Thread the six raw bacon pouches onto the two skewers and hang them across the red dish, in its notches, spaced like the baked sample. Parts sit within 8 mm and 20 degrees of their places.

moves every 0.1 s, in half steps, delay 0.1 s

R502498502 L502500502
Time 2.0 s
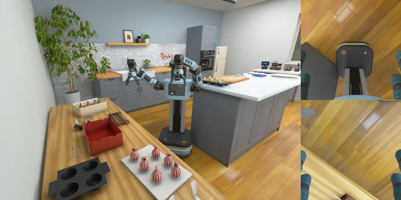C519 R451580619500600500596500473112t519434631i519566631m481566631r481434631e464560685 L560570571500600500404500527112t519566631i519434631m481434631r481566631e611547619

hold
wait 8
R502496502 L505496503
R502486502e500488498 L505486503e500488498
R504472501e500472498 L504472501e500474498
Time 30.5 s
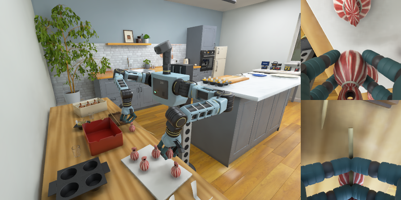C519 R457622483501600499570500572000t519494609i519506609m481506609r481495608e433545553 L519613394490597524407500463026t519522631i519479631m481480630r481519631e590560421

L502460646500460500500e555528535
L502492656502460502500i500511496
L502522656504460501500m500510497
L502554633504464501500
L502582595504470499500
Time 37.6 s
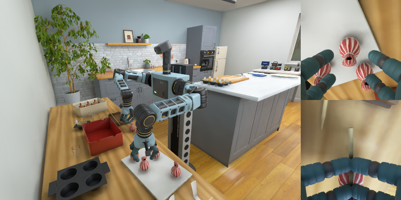C519 R457622483501600499570500572000t519495609i519506609m481506609r481495608e433545553 L491608381494597525402500479044t518530631i519470631m481471631r481529631e555553414

L503560520500484500500
L502570524500482500500
L500572522500484500500
L497564521t500495500i500506500m500504501r500496501
L499550516
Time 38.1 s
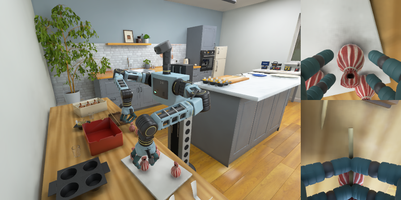C519 R457622483501600499570500572000t519495609i519506609m481506609r481495608e433545553 L490621384492597525405500469041t518529631i519471631m481471631r481529631e558558414

L500534512t500495500i500506500m500504500r500495500
L499518508t500494500i500506500m500505500r500494500
Lt500494500i500506500m500506500r500494500
L501500504t500494500i500506500r500494500
Lt500498499i500505499m500504499r500496499
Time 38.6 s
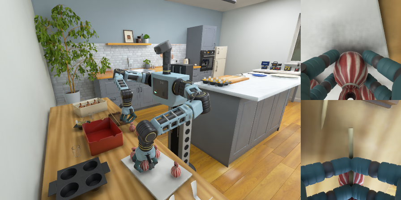C519 R457622483501600499570500572000t519495609i519506609m481506609r481495608e433545553 L490626386492597525405500468027t518522632i519478632m481476632r481523632e558559413

Lt500495498i500510497m500509497r500491497
Lt500492497i500514495m500514495r500486495
L500488502
L500470502e496486501
L501440504500498500500i500511496e500478500
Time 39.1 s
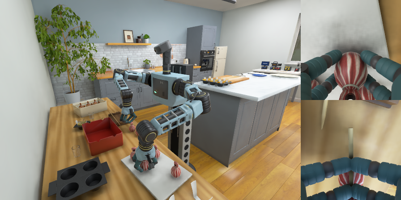C519 R457622483501600499570500572000t519495609i519506609m481506609r481495608e433545553 L490625385492597524405500468022t518520631i519481631m481478631r481521631e558558413

L503410508500496500500e506466501
L512392522500488500500e529466503
L528390548500482500500e560476506
L548410579500476498500e589492511
L564442605500472498500e609510518
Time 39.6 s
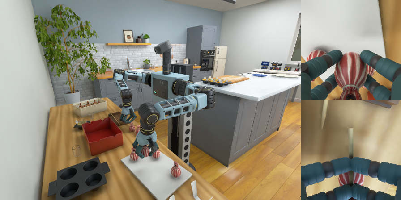C519 R457622483501600499570500572000t519495609i519506609m481506609r481495608e433545553 L492607390490597523408499462021t519519630i519482631m481478631r481521631e564553414

L573472621502470500500
L577490629502470500500
L577496631504470499500
L579500631502470500500
L576518625504470497500
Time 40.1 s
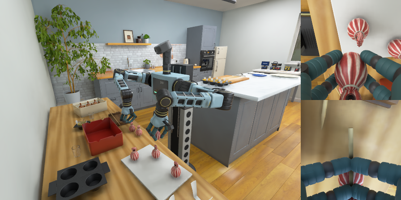C519 R457622483501600499570500572000t519495609i519506609m481506609r481495608e433545553 L509602417484597520419499441021t519519630i519482631m481478631r481521631e592560422

L568546614502472498500
L554576590504476497500e566538552
L534598557502482500500
L517600530502488500500
L506586513
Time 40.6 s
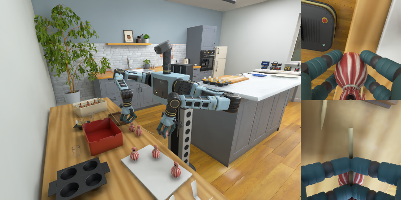C519 R457622483501600499570500572000t519495609i519506609m481506609r481495608e433545553 L519617433482597518430500429021t519519630i519482631m481478631r481521631e605566432

L503558508
L503530504
hold
hold
hold
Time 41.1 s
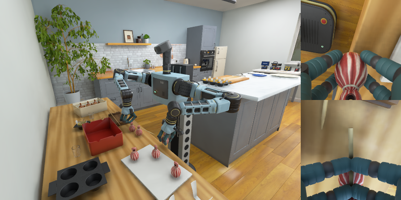C519 R457622483501600499570500572000t519495609i519506609m481506609r481495608e433545553 L519625433482597518431500428021t519519630i519482631m481478631r481521631e605566432

L488504500500502500500
L475508496500504500500
L462512492500506500500
L458512491500506500500
L461510498
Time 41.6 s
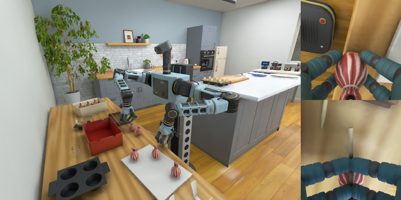C519 R457622483501600499570500572000t519495609i519506609m481506609r481495608e433545553 L514627432483597519429501430021t519519630i519482631m481478631r481521631e599564427

L469506507
L472502517
L473500523
L472498529
L469498532
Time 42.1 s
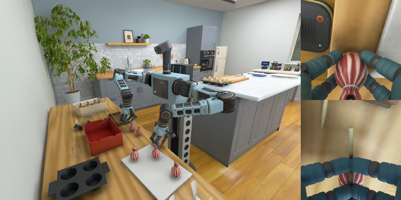C519 R457622483501600499570500572000t519495609i519506609m481506609r481495608e433545553 L508628434483597519428501430021t519519630i519482631m481478631r481521631e594562423

L466498536
L462500541
L453500549
L449500555
Re500502500 L443500558e414478474
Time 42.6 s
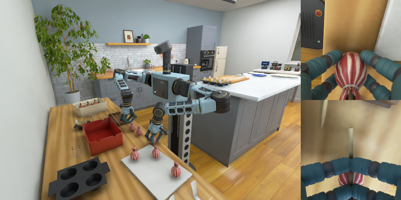C519 R457622483501600499570500572000t519495609i519506609m481506609r481495608e433545553 L499628443483597518428500430021t519519630i519482631m481478631r481521631e581560417

L443500558
L452500549
Rt500506495i500489490m500489491r500511489 L464500539t500496499i501507498m501510497r501490497
Rt500502498i500496497m500496497r500504497 L480500526t500499499i500502499m500503499r500497499
Rt500499500i500501500m500501500r500499500 Lt500501500i500499500m500499500r500501500
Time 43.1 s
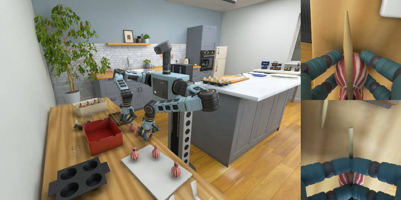C519 R457622483501600499570500572000t519494609i519506609m481506609r481494608e433545553 L489629452483597518428501430022t519520630i519481631m481478631r481522631e567556414

Rt500497500i500504500m500503500r500497500 Lt500503500i500497500m500497500r500503500
Rt500494500i500506500m500506500r500494500 L500498502t500505500i500495500m500495500r500505500
Rt500491500i500508500m500508500r500492500 Lt500509500i500490500m500492500r500508500
Li500491500m500494500
Ri500504500r500495501 Li500495500m500497500r500503500
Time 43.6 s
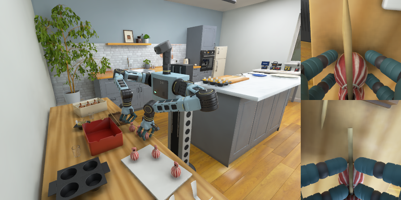C519 R457622483501600499570500572009t519487609i519513609m481513609r481488608e433545553 L489629453482597519428500430037t519527631i519474631m481472631r481528631e567556414

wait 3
Lt500500501
hold
hold
R500478502 L500484502
R499454506 L500470502t500494500i500505500m500505500r500495500
R494428521 L501448504495500497500
R485416541 L501432504493500493500t500494500i500505500r500495500
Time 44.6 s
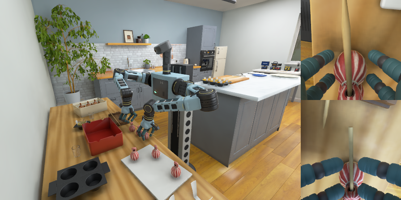C519 R457619483501600499570500572015t519485609i519515609m481516609r481484609e433544554 L489627453482597519428500430041t519529631i519471631m481471631r481529631e567556414

R470426572e487462577 L499422506488500488500t500495500i500505500m500505500r500495500
R456446597 L495420509483498483500r500495500
R448466614 L485426519481498481500t500497500m500502500r500497500e428444506
R447476619 L472436529478496479500t500494498i500508498m500507498r500492498
R453482607 L466456536481496481500t500500499i500501500m500502500r500499500
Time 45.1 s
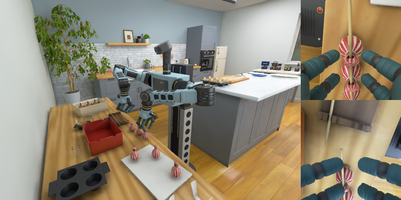C519 R451606497501600498570501572015t519485609i519515609m481516609r481484609e430538571 L488612453490599510429500430026t519521631i519478631m481477631r481522631e562549414

R463486590 L466476536485498484500t500502500
R475492557 L476490526490498491500
R489496528 L488498514495500497500
L499500504
hold
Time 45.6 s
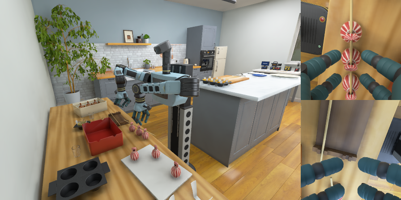C519 R443603514501600498570500572015t519485609i519515609m481516609r481484609e429539589 L482606459501600500430500428025t519521631i519480631m481479631r481521631e545541417

hold
hold
hold
hold
L502500500
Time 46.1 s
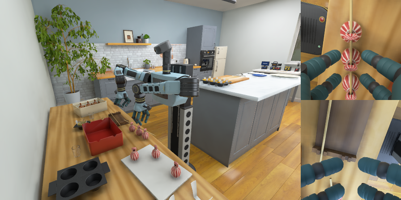C519 R443603513501600499570500572015t519485609i519515609m481516609r481484609e429539589 L482607459500600500430500429025t519521631i519480631m481479631r481521631e545541417

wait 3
L493508509
L485518519
L478534526
L476544526
L481550519
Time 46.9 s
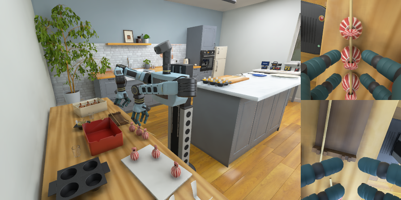C519 R443603513501600499570500572015t519485609i519515609m481516609r481484609e429539589 L480609461501600500430500429025t519521631i519480631m481479631r481521631e542542418

L492552514t500494500i500505500m500505500r500494500
L499544506t500497500i500501500m500501500r500498500
L502534502t500496499i500507498m500507498r500493498
L502520502t500495500i500504500m500504500r500495500
hold
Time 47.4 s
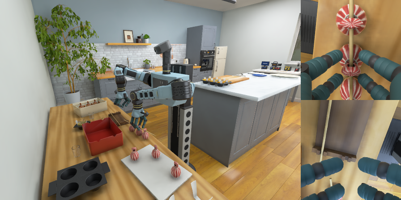C519 R443603513501600499570500572015t519485609i519515609m481516609r481484609e429539589 L478620464500600500430500429017t519517631i519484630m481483630r481516630e536546419

Li500502501m500502501r500497501
Lt500497500i500504500m500503500r500497500
Li500504500m500504500
Lt500498499i500503499m500503499r500496499
Lt500496500i500503500m500503500r500496500
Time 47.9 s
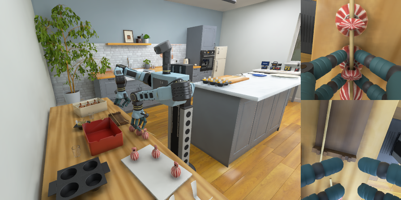C519 R443603514501600499570500572015t519485609i519515609m481516609r481484609e429539589 L478620464500600500430500429006t519511631i519489631m481488631r481511631e536546419

Lt500496500i500504500m500504500r500496500
Li500503501m500503501r500496501
Lt500496500i500504500m500503500r500496500
R497500507500502502500 L500492500i500504500m500504500
R487504516500504502500 L500476500t500499500i500501500m500501500
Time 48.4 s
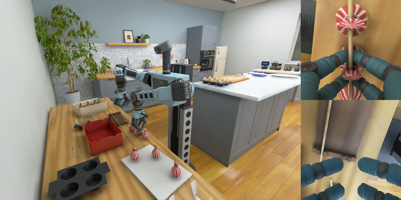C519 R443603514501600499570500572015t519485609i519515609m481516609r481484609e429539589 L478620464500600500430500429000t519506631i519493631m481492631r481506631e536546419

R471508531500508500500 L500452500t500497498i500506497m500506497r500493497
R457512544500510500500 L500424500t500494497i500511495m500511495r500488495
R448514551500512500500 L493400495498502502500t500493496i500513494m500513494r500487493e517460505
R443516556500514502500 L479386481497504505500i500509495m500510495r500489494e512454510
R441516557502516502500 L459394462491506508500t500495498i500508496m500509496r500491496
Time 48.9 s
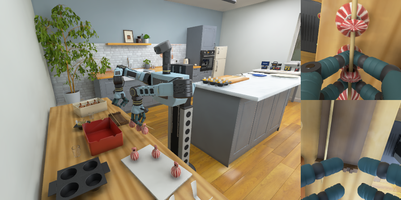C519 R437605520501600499574500568015t519485609i519515609m481516609r481484609e429541596 L477610463500600500430499429000t519503629i519498629m481497629r481501629e538542419

R441516557502516502500 L435418442488510512500r500492496
R441516557502514502500 L419448427486512515500m500508496
R441516557500514502500 L409472416485512517500
R441516557500514502500 L406488411483512519500
R443516556500516502500 L403496409483514521500
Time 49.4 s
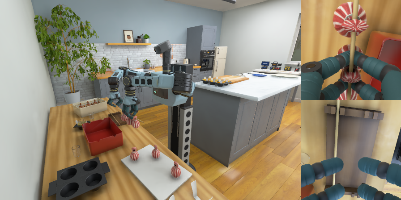C519 R422609532500600499581500559015t519485609i519515609m481516609r481484609e433547609 L462594449490599492425487435000t519502629i519499629m481497629r481501629e536537421

R443516556502514502500e516510534 L403498409483514521500r500493496
R443516556502514502500 L403498409483514521500e464510512
R444518554502510502500 L406500411485512521500e462510515
R446518552 L408500414485512521500
R455520544500504502500 L420500424487510518500
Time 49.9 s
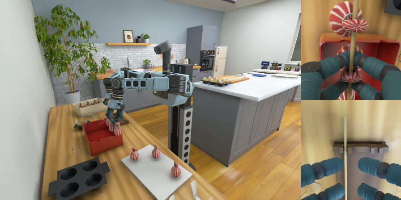C519 R411612543500600500586500551015t519485609i519515609m481516609r481484609e435549615 L443593432478596484422473443000t519503630i519499629m481497629r481501629e530539423

R465520534 L435500438489508516500
R479516522 L456498457492506512500
R490510512 L478500475
L492500491497502505500
L502500498
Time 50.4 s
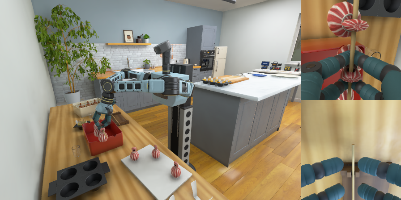C519 R403616550500600500587500550015t519485609i519515609m481516609r481484609e437552618 L429593420468592480422462450000t519503630i519498629m481497629r481501629e524542426

hold
hold
hold
hold
R504498499
R506496497
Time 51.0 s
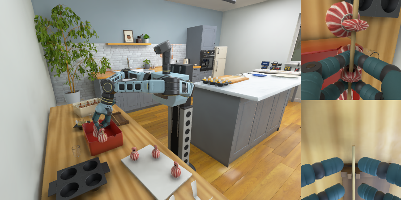C519 R403616550499600500587501550015t519485609i519515609m481516609r481484609e437552618 L429593420467592479423461450000t519503630i519498629m481497629r481501629e524542425

hold
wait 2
Lr500493497
hold
L501498504
L489498516500498500500
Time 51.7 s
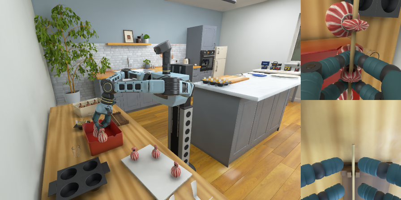C519 R404616549499600500587501550015t519485609i519515609m481516609r481484609e437551618 L429593420467592479423461450000t519503630i519498629m481497629r481501629e524542425

L475500533
L458500554500494500500
L445502568500494500500
L438506577500492502500
L437512580500492502500
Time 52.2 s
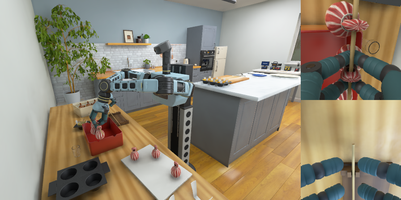C519 R404616549499600500587501550015t519485609i519515609m481516609r481484609e437551618 L420594430468592478424461447000t519503630i519499629m481497629r481501629e514542433

L443528573
L452550563
L469568542
L484578525
L496570511
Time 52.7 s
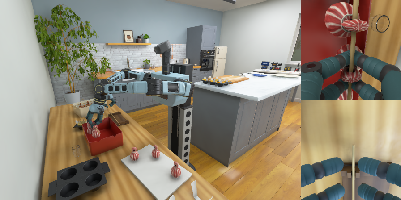C519 R404616549499600500587501550015t519485609i519515609m481516609r481484609e437551618 L411603442469592477426461445000t519503630i519499629m481497629r481501629e505546442

L503558504
L504544501
L504534499t500496498i500506497m500506497r500494497
L504520499t500499499i500502499m500502499r500498499
Lt500501500i500499500m500499500r500501500
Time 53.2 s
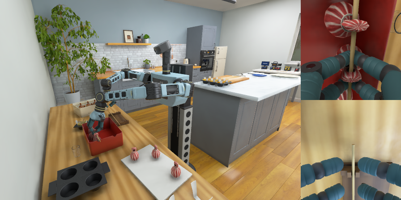C519 R404616549499600500587501550015t519485609i519515609m481516609r481484609e437551618 L410615442468592477426461446000t519503630i519499629m481497629r481501629e503553443

Lt500504500i500497500m500497500r500504500
Lt500505500i500495500m500495500r500505500
Lt500513501i500486501m500486501r500515501
Li500484501m500485501
Li500488501r500510501
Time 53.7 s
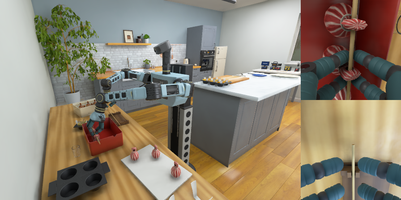C519 R404616549499600500587501550015t519485609i519515609m481516609r481484609e437551618 L410615442468592477426461446007t519513630i519490630m481488630r481510630e503553442

hold
Li500493502m500493502
Li500492502
Li500492503m500493503
L506500501i500491503m500492503
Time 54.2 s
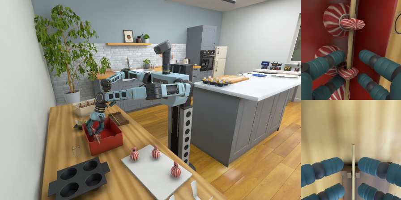C519 R404616549499600500587501550015t519485609i519515609m481516609r481484609e437551618 L410614442468592477426461446016t519518631i519485629m481484629r481517631e503553442

L507498503
L507498503i500491503m500492503
L507498503i500491503m500492503
Li500491503
Lm500492502
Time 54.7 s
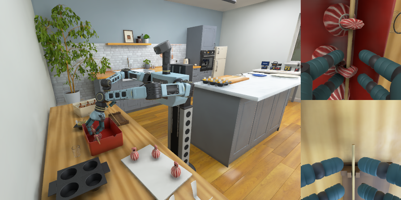C519 R404616549499600500587501550015t519485609i519515609m481516609r481484609e437551618 L410614442468592477426460446018t519518631i519483631m481482631r481517631e503552442

hold
Li500491502
hold
L507502503502500498500
L509498505
L511494504505502491500t500498500i500501500m500503499r500497499
L509492505508506486500t500495498i500508497m500509497r500492497
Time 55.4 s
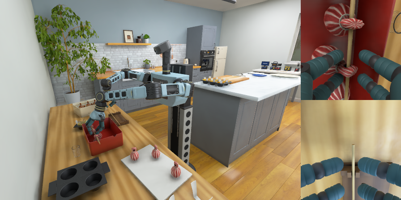C519 R404616549499600500587501550015t519485609i519515609m481516609r481484609e437551618 L411613443469592477426461445019t519518631i519482631m481481632r481517631e503552442

L506492501513510480500t500493498i500512496m500513496r500489497
L504494501514512477500t500493497i500513495m500513495r500489496
L504498501513510482500t500501502i500497502m500497502r500503502
L504500501508506488500m500493503r500507503
Lm500491503r500508503
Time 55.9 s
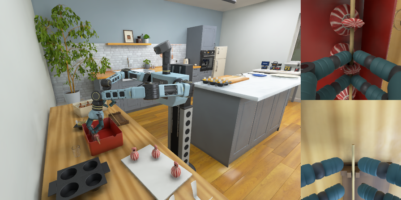C519 R404616549499600500587501550015t519485609i519515609m481516609r481484609e437551618 L411612443480597486418475448002t519511629i519493628m481492628r481508628e500554447

Lm500496501
Lr500501501
hold
Lr500499500
hold
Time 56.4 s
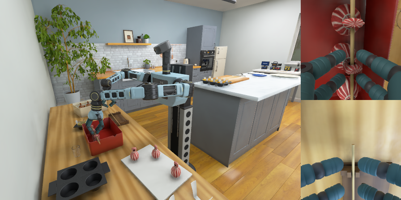C519 R404616549499600500587501550015t519485609i519515609m481516609r481484609e437551618 L411612443482598488417478448012t519514631i519486631m481485631r481515632e499554449

L506498499
hold
hold
hold
hold
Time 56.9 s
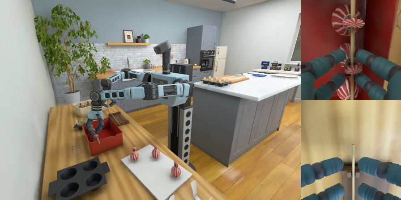C519 R404616549499600500587501550015t519485609i519515609m481516609r481484609e437551618 L412612443482598488417478448012t519514631i519486631m481485631r481515631e499554449

L500502502
L496504503
L495504507
L495504509
L498502511
L498500511
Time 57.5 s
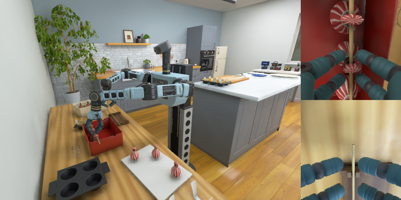C519 R404616549499600500587501550015t519485609i519515609m481516609r481484609e437551618 L410613444482598488417478448012t519514631i519486631m481485631r481515631e497555451

L499498508
L499498506
hold
hold
L508496497
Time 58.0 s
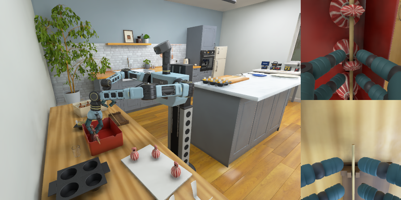C519 R404616549499600500587501550015t519485609i519515609m481516609r481484609e437551618 L409613446482598488417478448012t519514631i519486631m481485631r481515631e496556453

L511494492
L511492492
hold
hold
hold
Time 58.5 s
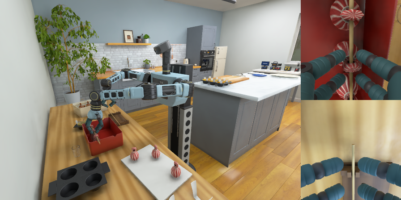C519 R404616549499600500587501550015t519485609i519515609m481516609r481484609e437551618 L410613445481598488417478448012t519514631i519486631m481485631r481515631e497555451

L516480497
L531462493500498500500t500506500i500495500m500495500r500505500
L563450475502494500500t500515500i500485500m500485500r500515500
R504498499 L594454458504486499500
L621470439508472499500e600456394
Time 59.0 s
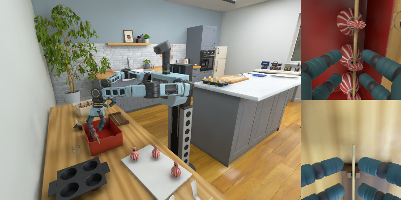C519 R404616549499600500587501550015t519485609i519515609m481516609r481484609e437551618 L418606442482598488419478446035t519526632i519475631m481474631r481525632e505549441

L636486428510456500500m500496500e612468398
L641496423514444500500e618480409
L643500423514438500500
L643500421516436501500
L643500421514436502500
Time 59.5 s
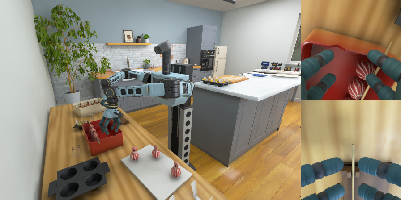C519 R404616549499600500587501550015t519485609i519515609m481516609r481484609e437551618 L446604426484598490445482418042t519529631i519471631m481471631r481529631e531545421

L643500421515436504500
L643500421515436504500
L643500421513434506500
L643500421511434506500
L643502421512434508500
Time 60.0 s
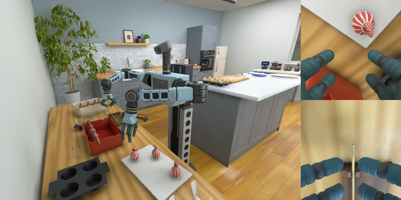C519 R404616549499600500587501550015t519485609i519515609m481516609r481484609e437551618 L475604410483598492488490401042t519529631i519471631m481471631r481529631e561549414

L643502421510436509500
L643502421508436511500
L643502421508436511500
L643500421506438511500
L641500423506442509500
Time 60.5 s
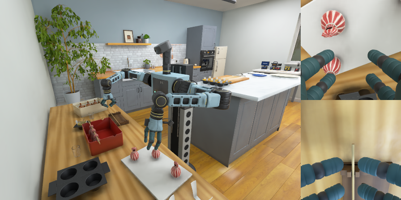C519 R404616549499600500587501550015t519485609i519515609m481516609r481484609e437551618 L504604394479597490533498406042t519529631i519471631m481471631r481529631e589559421

L637502426503454506500e582548553
L626506432501470504500
L602512444500484502500
L578518458
L549516475
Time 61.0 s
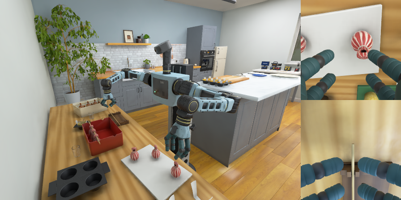C519 R404616549499600500587501550015t519485609i519515609m481516609r481484609e437551618 L526606381477596487553501415042t519529631i519471631m481471631r481529631e601566429

hold
hold
hold
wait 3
L498498502
hold
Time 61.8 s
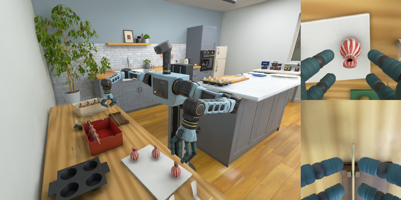C519 R404616549499600500587501550015t519485609i519515609m481516609r481484609e436551618 L531607379478597487553500415042t519529631i519471631m481471631r481529631e604567431

hold
hold
R509510490
R517522479500500498500
R525538467
R528546465
